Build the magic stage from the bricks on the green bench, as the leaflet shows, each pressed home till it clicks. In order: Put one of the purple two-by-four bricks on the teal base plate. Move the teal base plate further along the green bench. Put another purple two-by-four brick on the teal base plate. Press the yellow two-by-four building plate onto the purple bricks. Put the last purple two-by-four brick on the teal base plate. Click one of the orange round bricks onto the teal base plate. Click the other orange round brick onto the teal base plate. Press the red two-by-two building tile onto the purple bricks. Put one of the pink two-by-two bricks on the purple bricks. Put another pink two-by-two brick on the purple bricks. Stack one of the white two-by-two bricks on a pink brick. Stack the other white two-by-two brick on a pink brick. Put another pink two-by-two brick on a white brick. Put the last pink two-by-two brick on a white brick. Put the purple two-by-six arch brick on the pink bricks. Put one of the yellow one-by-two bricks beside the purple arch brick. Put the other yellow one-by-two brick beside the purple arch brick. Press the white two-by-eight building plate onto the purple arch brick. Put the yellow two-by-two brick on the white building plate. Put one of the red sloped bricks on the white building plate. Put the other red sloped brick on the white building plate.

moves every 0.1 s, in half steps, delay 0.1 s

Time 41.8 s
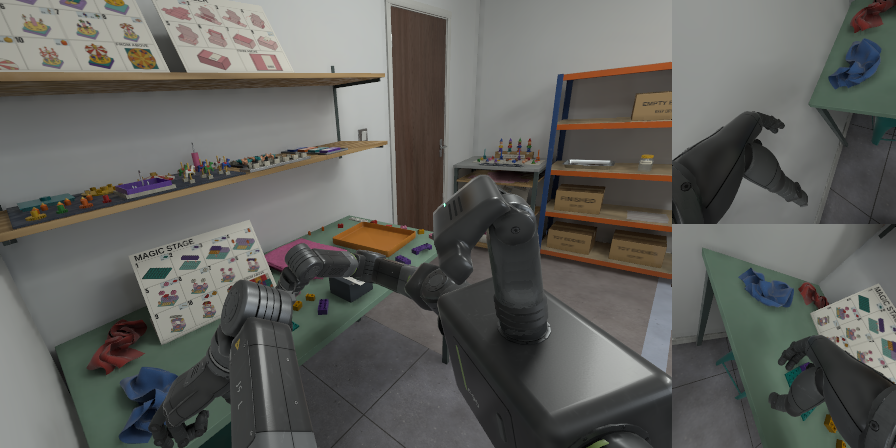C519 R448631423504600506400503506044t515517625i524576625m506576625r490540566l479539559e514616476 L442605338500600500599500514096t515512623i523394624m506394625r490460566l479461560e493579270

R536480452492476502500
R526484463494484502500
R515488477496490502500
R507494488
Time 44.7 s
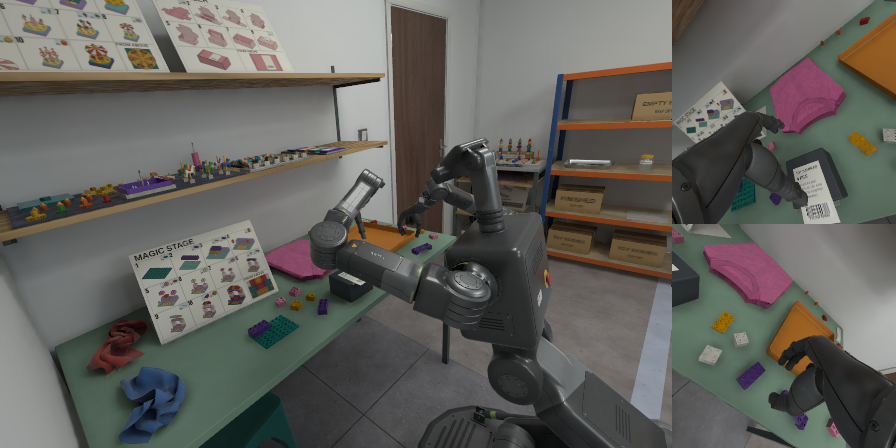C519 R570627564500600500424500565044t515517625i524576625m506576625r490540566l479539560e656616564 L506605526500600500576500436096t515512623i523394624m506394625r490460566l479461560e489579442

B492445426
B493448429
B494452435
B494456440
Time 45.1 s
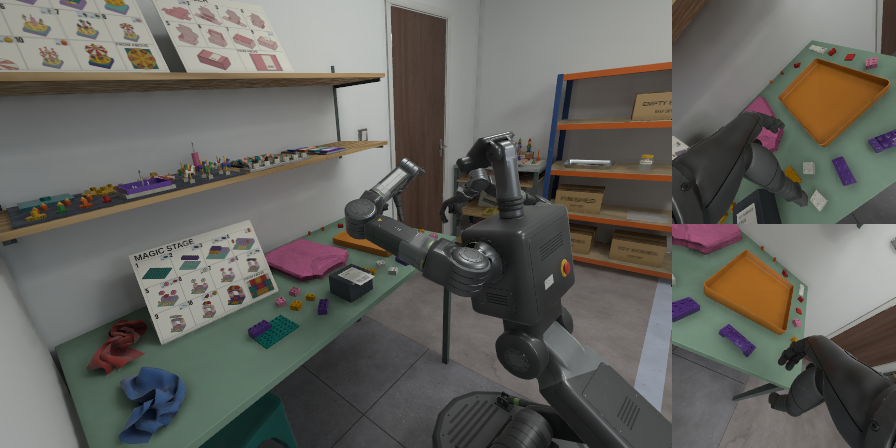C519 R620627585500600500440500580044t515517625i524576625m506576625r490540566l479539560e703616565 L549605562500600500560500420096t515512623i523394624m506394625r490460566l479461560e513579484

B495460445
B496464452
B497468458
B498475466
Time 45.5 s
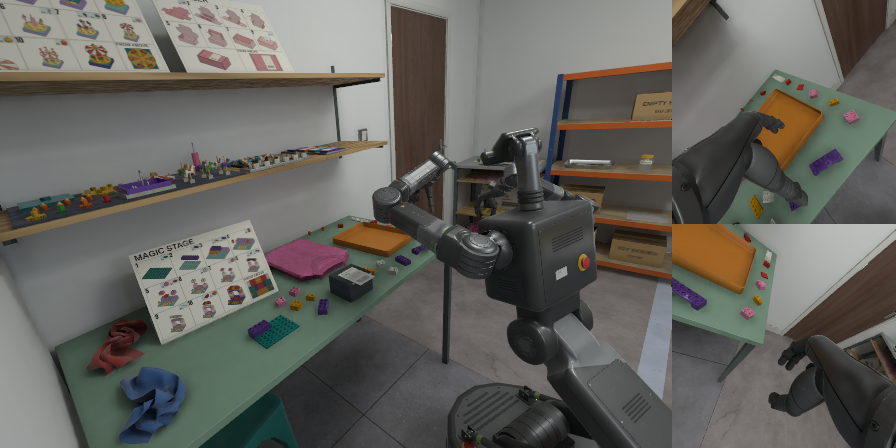C519 R658627592500600500455500589044t515517625i524576625m506576625r490540566l479539560e738616559 L585605582500600500545500411096t515512623i523394624m506394625r490460566l479461560e536579511

B498480473
B499485480
B499491488
hold
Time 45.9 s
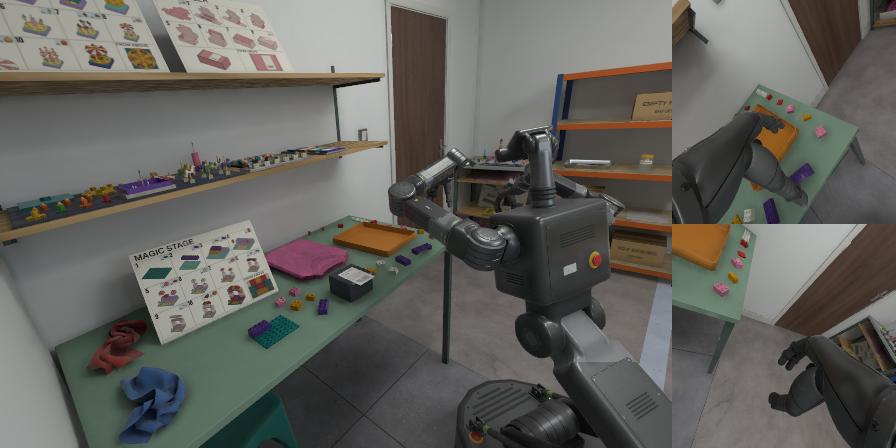C519 R679627594500600500463500593044t515517625i524576625m506576625r490540566l479539560e754616554 L604605590500600500538500407096t515512623i523394624m506394625r490460566l479461560e550579523

hold
hold
hold
hold
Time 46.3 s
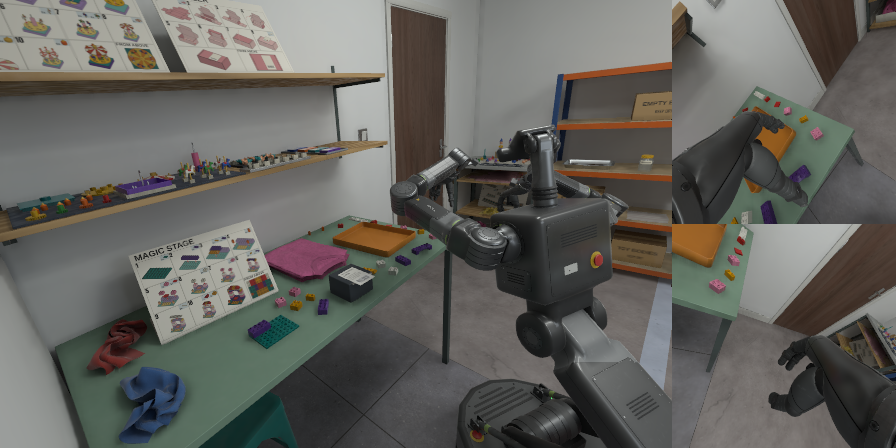C519 R680627594500600500463500593044t515517625i524576625m506576625r490540566l479539560e756616553 L606605590500600500537500407096t515512623i523394624m506394625r490460566l479461560e551579524

hold
hold
hold
L479502481500496500500t500497501i501506501m500503500
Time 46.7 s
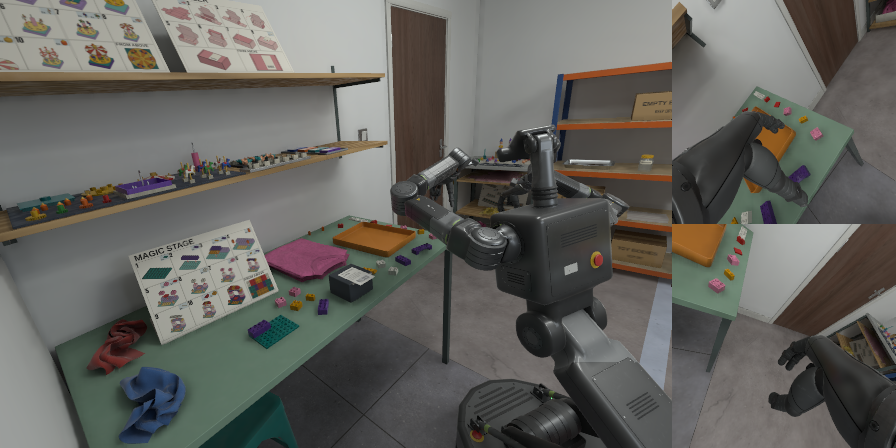C519 R680627594500600500463500593044t515517625i524576625m506576625r490540566l479539560e756616553 L606605590500600500537500407096t515512623i523394624m506394625r490460566l479461560e552579525

L456506464500490500500t500491501i501512501m500509500
L431512445500484500500t500488501i500514501m500512500
L417514434500482500500t500489500i500512500m500512500e431502445
L409516428500480500500t500489500i500511500m500512500e429486429
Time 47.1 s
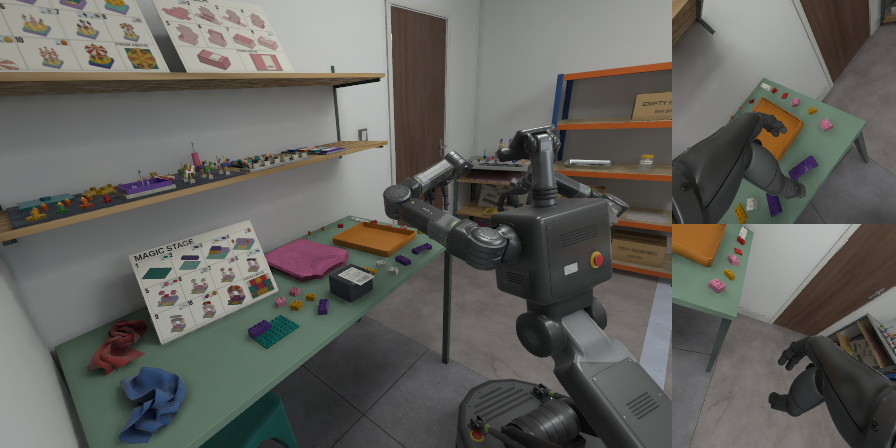C519 R680627594500600500463500593044t515517625i524576625m506576625r490540566l479539560e756616553 L597607583500600500544500410081t515502624i524408626m506404625r490460566l479461560e545580520

L407516426500478500500t500487500i500509500m500512500e431494425
L409518426500478500500t500493500i500504500m500506500e434498421
L407518428498478500500t500495500i500503500m500505500e438498415
L407516428498478500500t500497500m500502500l500500499e444502412
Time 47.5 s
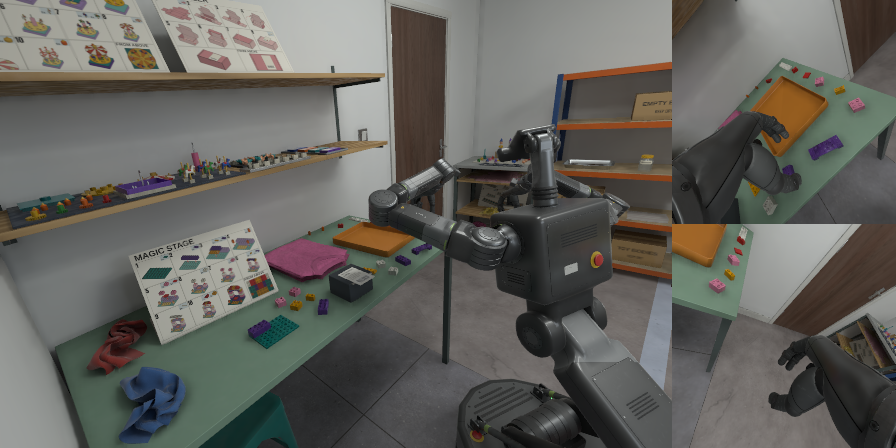C519 R680627594500600500463500593044t515517625i524576625m506576625r490540566l479539560e757616553 L578611569500600501557501418058t515490624i524418626m506416625r490460566l479461560e530579505

L407516426498478500500t501484498i499508499m500508498r500500498l500500498e448512410
L406518424500478500500t500499500i500501500m500501500r500499500l500500499
L407516426500478500500t500502500r500500501
R500498498 L407518426498480500500m500498501r500500501l500500501
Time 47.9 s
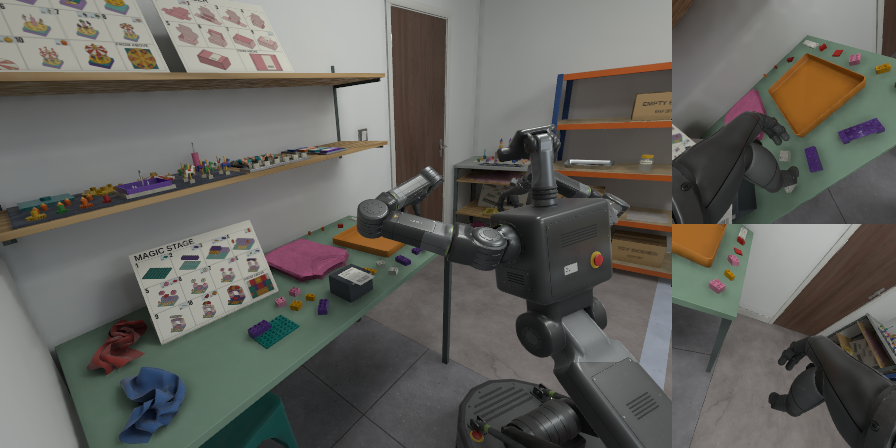C519 R680627594500600500463500593044t515517625i524576625m506576625r490540566l479539560e757616553 L559615555500600501569500427046t516483624i523422625m506421625r490460565l479461559e519581487

L409518426498480500500
L407518426500478502500i500499500
L407516426500478502500
L409516426500478500500
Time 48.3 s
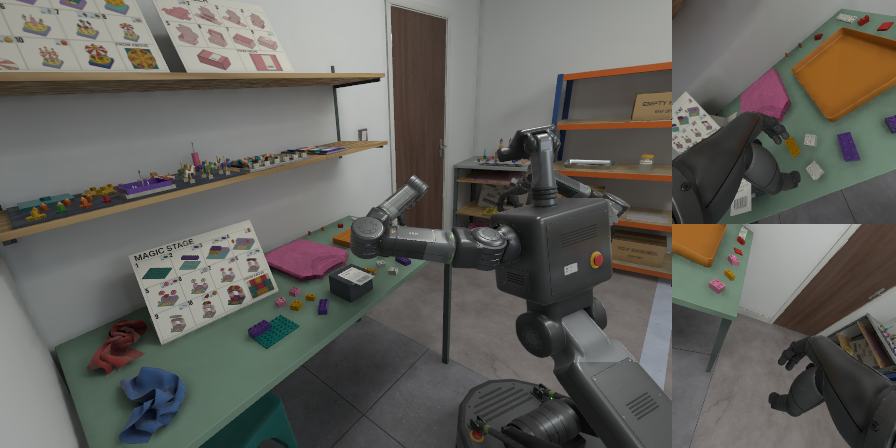C519 R680627594500600500463500593044t515517625i524576625m506576625r490540566l479539560e757616553 L541619540500600500579500438052t515487624i524420626m506419625r490460566l479461560e513588467

L409516428500478500500
L407518426498478500500
L409518428498478500500
L409518426500478500500
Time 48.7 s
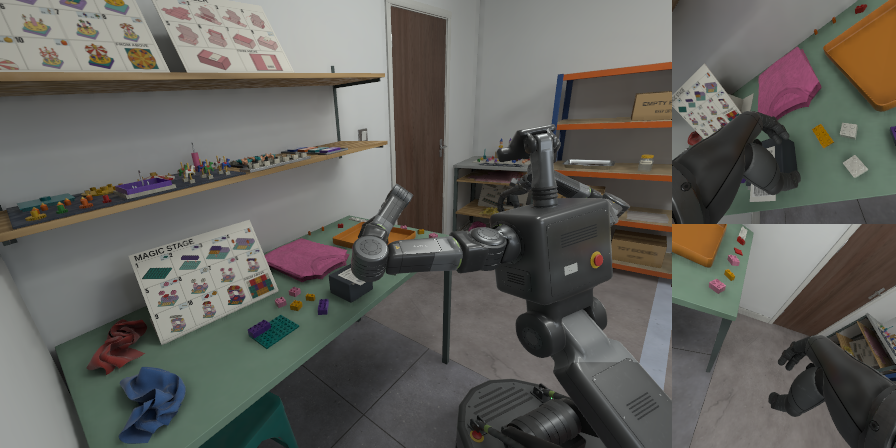C519 R680627594500600500463500593044t515517625i524576625m506576625r490540566l479539560e757616553 L522623526500600500587500451052t515487624i524419626m506419625r490460566l479461560e512595446

L409516426500478502500
L409516426500478502500
L409516428500478502500
L411518428500478500500e525518439
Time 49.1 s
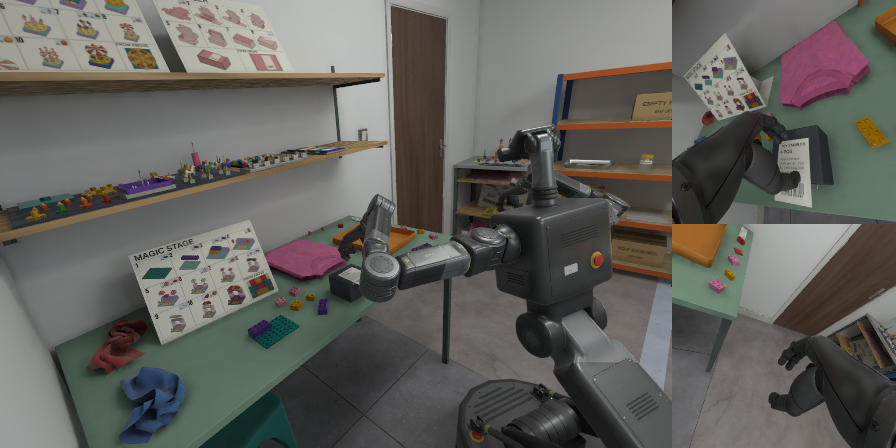C519 R680627594500600500463500593044t515517625i524576625m506576625r490540566l479539560e756616553 L503627511500600500593500465052t515487624i524419626m506419625r490460566l479461560e516599428

L411518428500480500500e526520447
L411524428500480500500e524518455
L413532432500478502500
L419548436500478502500
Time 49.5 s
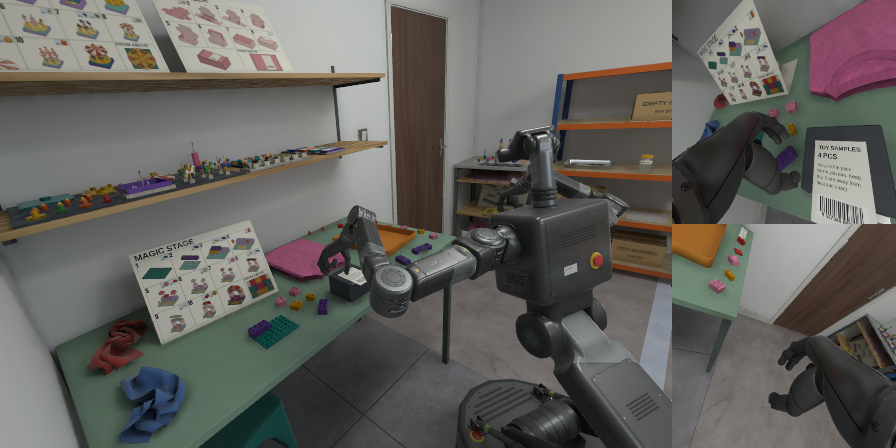C519 R680627594500600500463500593044t515517625i524576625m506576625r490540566l479539560e756616553 L485631497501600500598499478052t515487624i524419626m506419625r490460566l479461560e522603417

L431560445500480502500
L454562462500482502500
L475558479500486502500
L492544492
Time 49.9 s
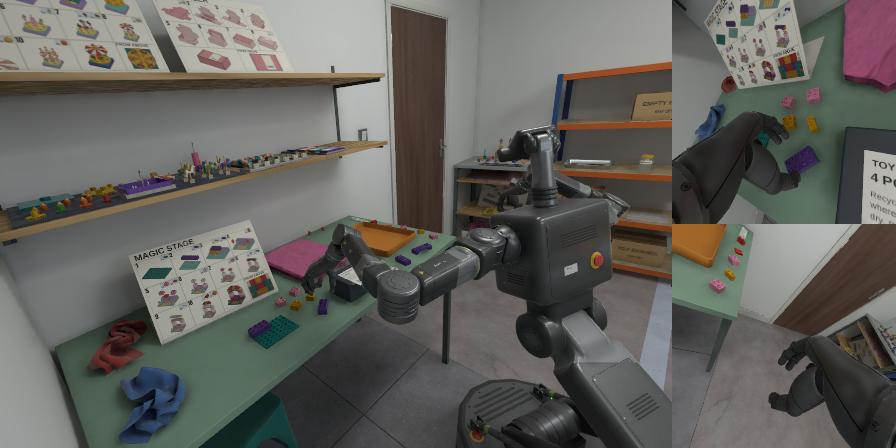C519 R680627593500600500463500593044t515517625i524576625m506576625r490540566l479539560e756616553 L472643488500600500600500492052t515487624i524419626m506419625r490460566l479461560e525603412

L500532498500496500500
L502514500
L502504500
hold
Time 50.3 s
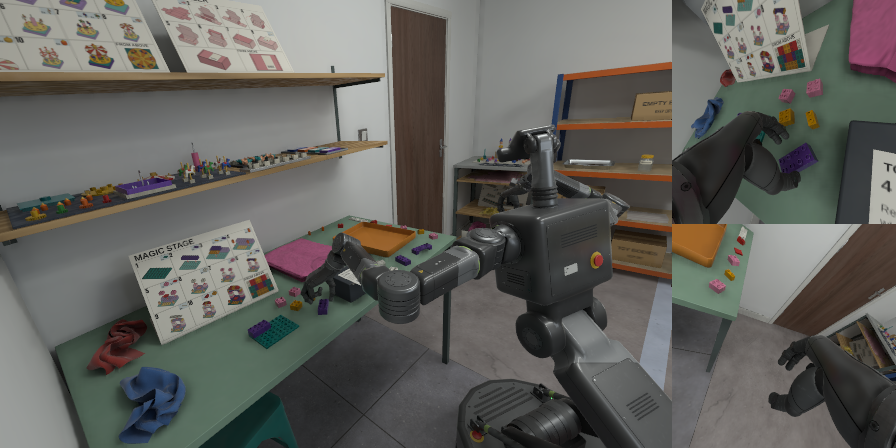C519 R680627593500600500463500593044t515517625i524576625m506576625r490540566l479539560e756616553 L472649487500600500600500494052t515487624i524419626m506419625r490460566l479461560e525603411

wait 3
L502496502
hold
L502496500
hold
hold
L502506502t500495500i500505500m500505500
L504516502
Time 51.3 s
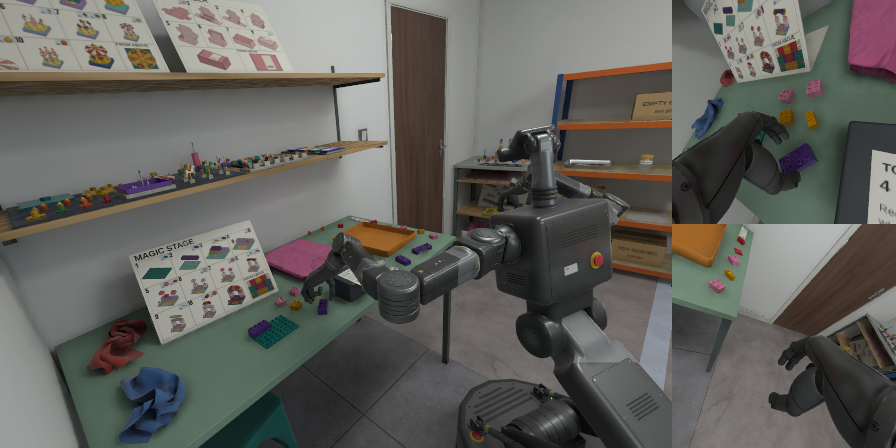C519 R680627593500600500463500593044t515517625i524576625m506576625r490540566l479539560e756616553 L472649487500600500600500494052t515487624i524419626m506419625r490460566l479461560e525603411

L504522502t500495500i500505500m500505500
L502522500t500496500i500505500m500505500
L502516500t499496500i500505500m500505500
L502508500i500506500m500505500
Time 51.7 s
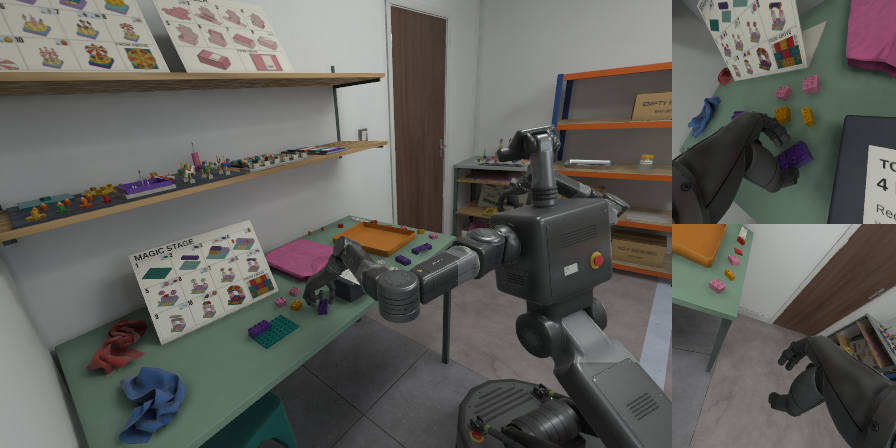C519 R680627593500600500463500593044t515517625i524576625m506576625r490540566l479539560e756616553 L472653488500600500600500494041t516481624i524426626m506426625r490460566l479461560e525603412

L502502500t500496500i500506500m500505500
Lt500496500i500506500m501505500
Lt500496500i500506500m501505500
Lt500501500i500501500m500505500
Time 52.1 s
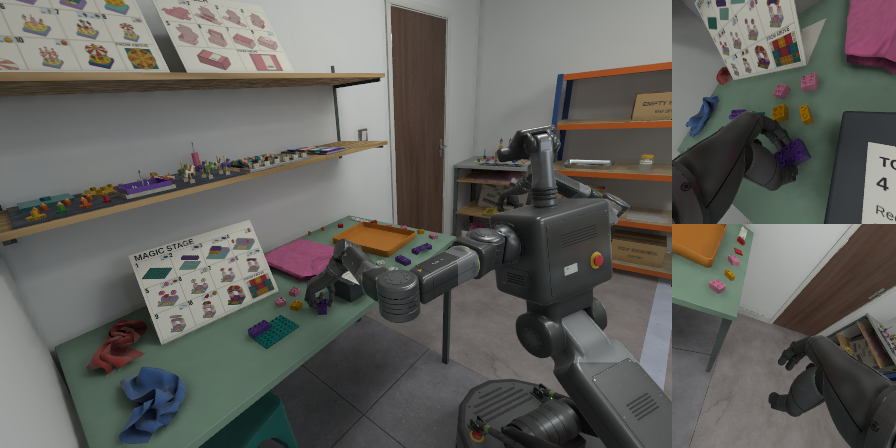C519 R680627593500600500463500593044t515517625i524576625m506576625r490540566l479539560e756616553 L472654488500600500600500494030t515477624i524433626m506432625r490460566l479461560e525603412

Lt501493499i499504499m500503499
Lt502479495i499509497m499507497r500500497l500500498
Lt503467489i498515495m499512494l501500497
Lt503466487i498516494m499514493r500500497
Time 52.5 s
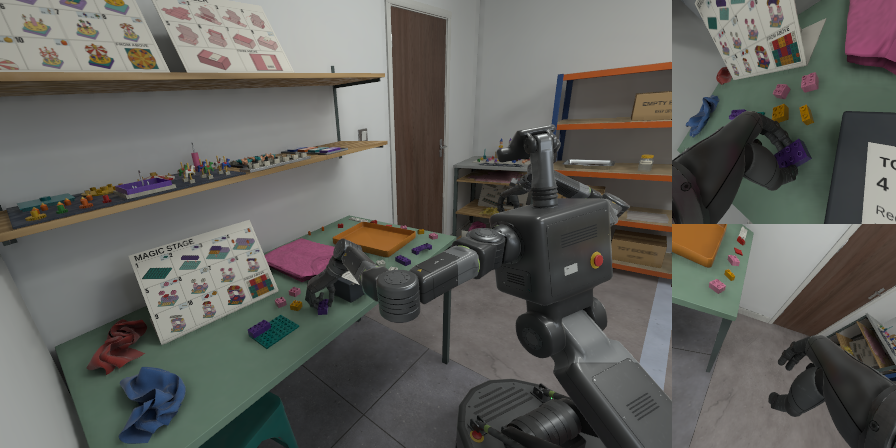C519 R680627593500600500463500593044t515517625i524576625m506576625r490540566l479539560e756616553 L472654488500600500600500494027t515477624i524435626m506434625r490460565l478461559e525603412

Lt504466487i497518494m499516493r500500497l501499497
L500486498500502500500r500500497e502506498
L496464496500506500500i498519494r500500497l500500498e502510498
L480452491500514500500r500500497l500500498
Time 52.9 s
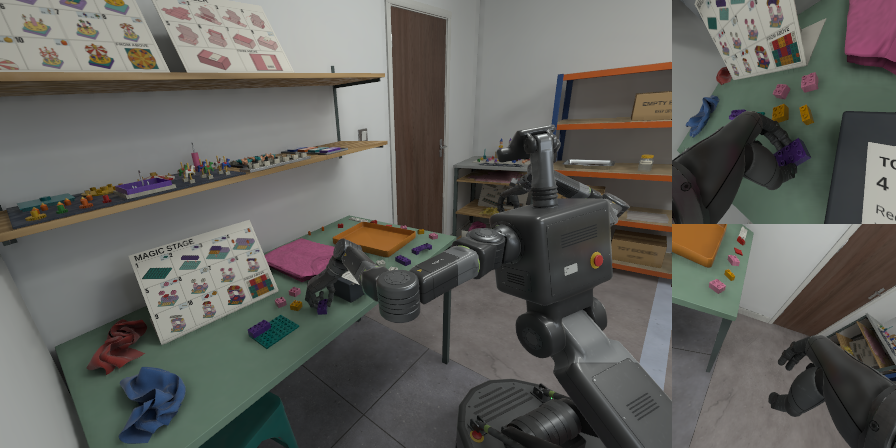C519 R680627593500600500463500593044t515517625i524576625m506576625r490540566l479539560e756616553 L472654488500600500600500494026t515475624i523434626m505434625r490460561l479460555e525603411

L455456484500526500500
L437474477500534500500t503467487r500499497l500499498
L427482475502538502500
L423488473502540502500
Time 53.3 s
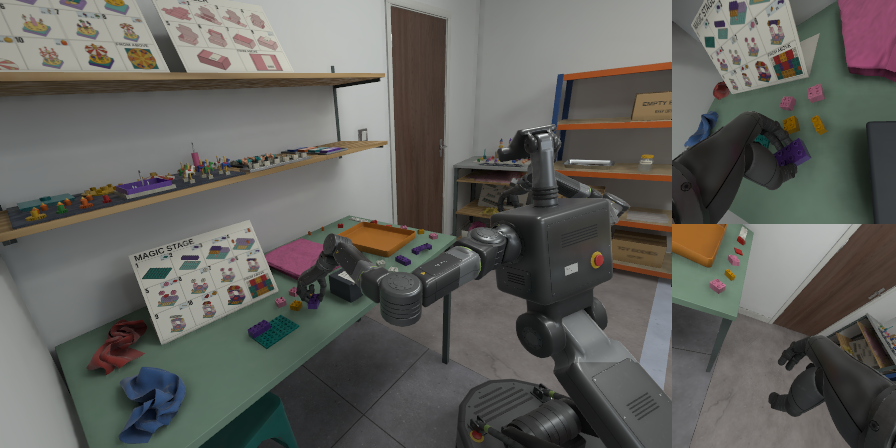C519 R680627593500600500463500593044t515517625i524576625m506576625r490540566l479539560e756616553 L464646485501600500598499478025t515475624i524435626m505434625r490460558l479460553e526604410

L425490473502540500500r500499499l500499499
L425490475502540500500
L425488475500538502500
L431496475500536502500r499499499
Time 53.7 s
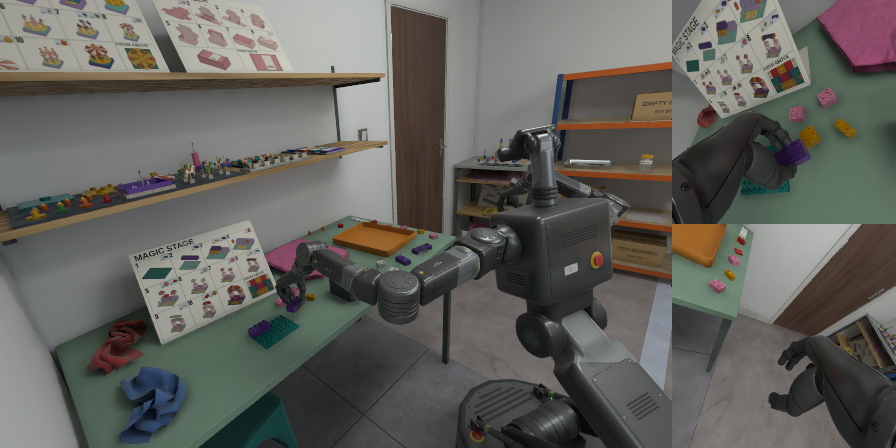C519 R680627593500600500463500593044t515517625i524576625m506576625r490540566l479539560e756616553 L449645480502600501588499452025t515475624i524435626m505434625r490459557l478458551e525603412

L439508479500534502500
L457518484500528502500
L478522491500518502500
L496520496
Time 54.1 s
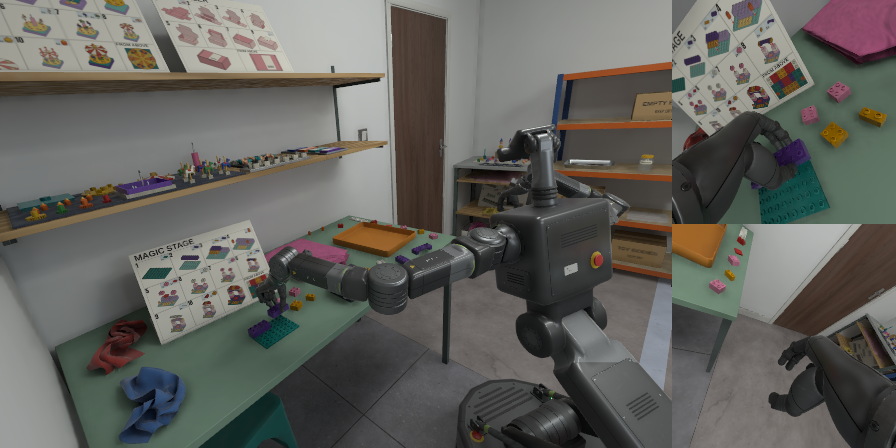C519 R680627593500600500463500593044t515517625i524576625m506576625r490540566l479539560e757616553 L436646476502600501575499434025t515475624i524435626m505434625r490458556l478458551e520602420

L502510498
L504500498500500502500
hold
hold
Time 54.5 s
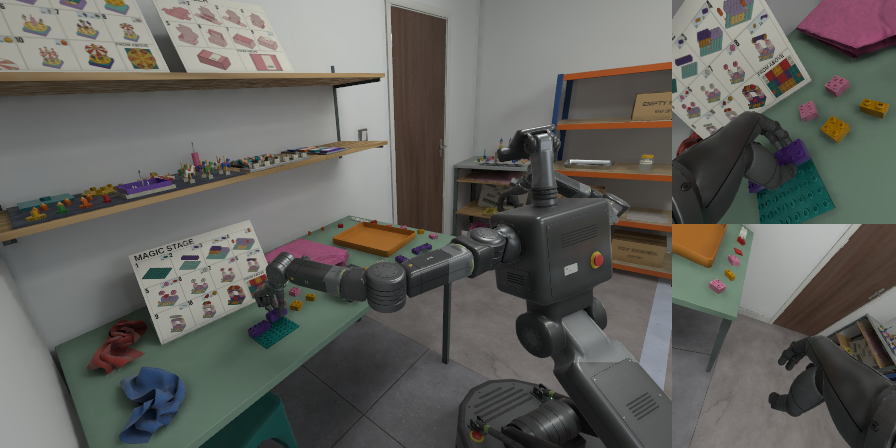C519 R680627593500600500463500593044t515517625i524576625m506576625r490540566l479539560e757616553 L435649476501600501572500431025t515475624i524435626m505434625r490458556l478458551e520602421

L498498496500498500500
L494500494502496500500
L494500494
L496500494502498500500
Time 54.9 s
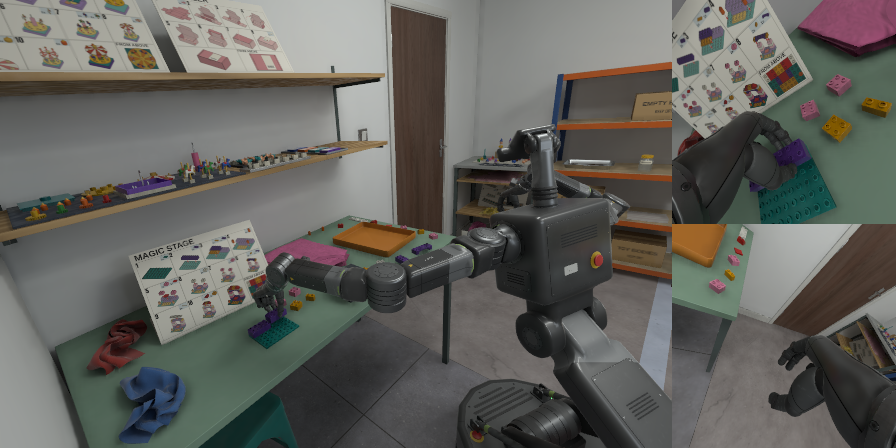C519 R680627593500600500463500593044t515517625i524576625m506576625r490540566l479539560e757616553 L435649475501600502573501432025t515475624i524435626m505434625r490458556l478458551e520602421

L500506498
L502512498
L502512500
L502506500
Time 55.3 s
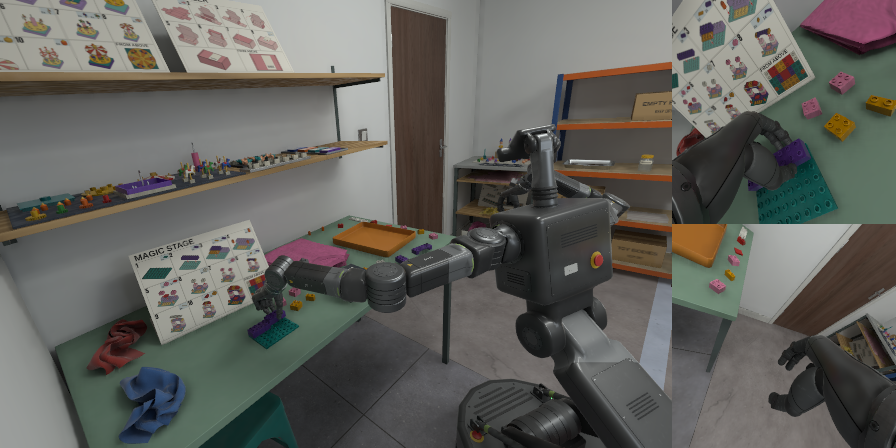C519 R680627593500600500463500593044t515517625i524576625m506576625r490540566l479539560e757616553 L434651474501600502574501433025t515475624i524435626m505434625r490458556l478458551e519602421

L502508500
L502514500e500506498
L502518500e500506498
L502522500e500506498
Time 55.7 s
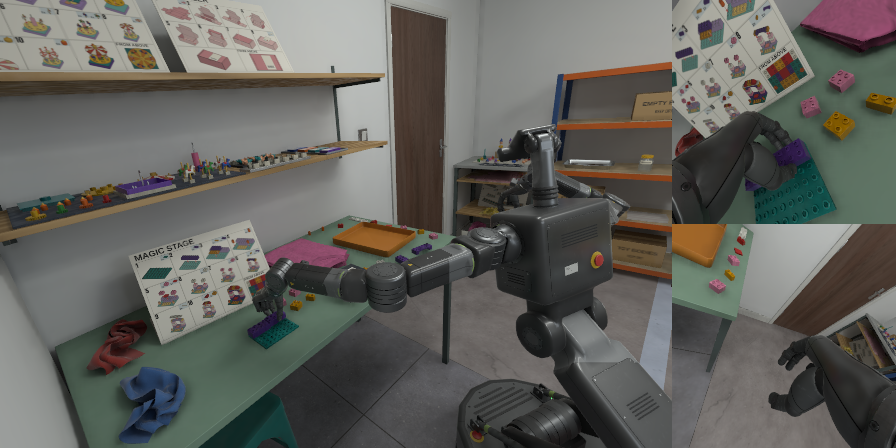C519 R680627593500600500463500593044t515517625i524576625m506576625r490540566l479539560e756616553 L434652474500600503574502433025t514475624i524435626m505434625r490458556l478458551e519602421

L502526498
L502528498
hold
L502522498
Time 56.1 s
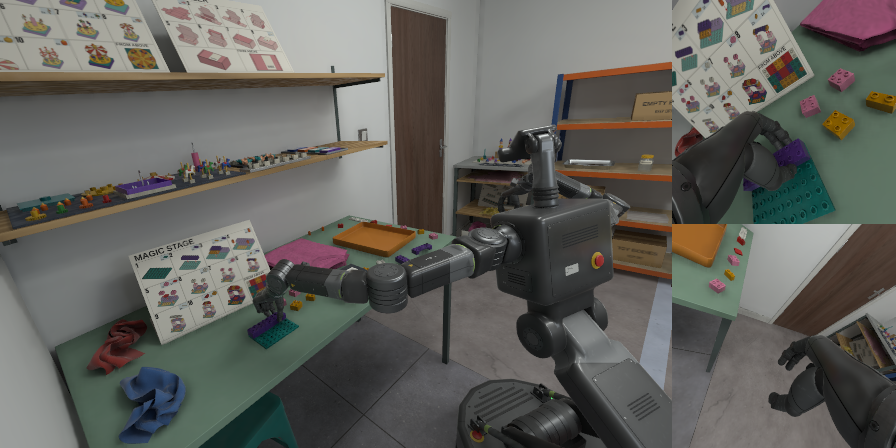C519 R681627593500600500463500593044t515517625i524576625m506576625r490540566l479539560e756616553 L434653474500600504574503433025t514475624i524435626m505435624r490458556l478458551e519603421

L502512498
L502500498
L502500498
L502500498
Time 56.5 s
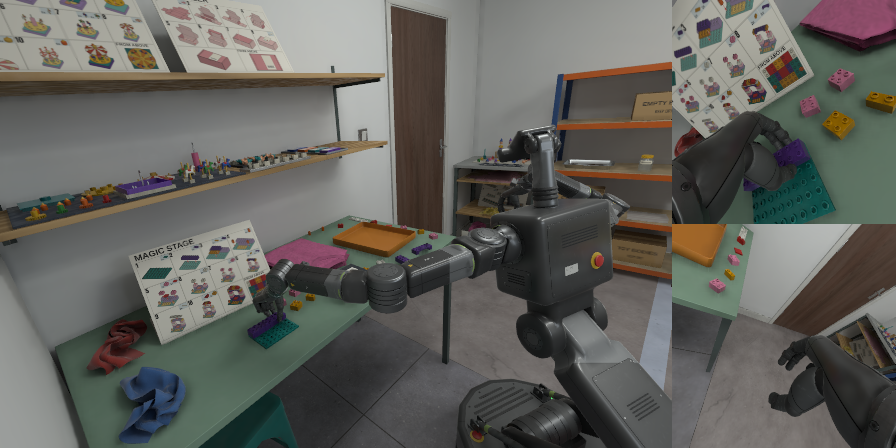C519 R680627593500600500463500593044t515517625i524576625m506576625r490540566l479539560e756616553 L434653474501600503574502433025t514475624i524435626m505434625r490458556l478458551e519603421

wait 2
L502500500t502482495i498509497m500508497
L502498500t499500500i500501500m500501500
Lt500501500i500499500m500499500
L502496500t500501500i500498500m500498500
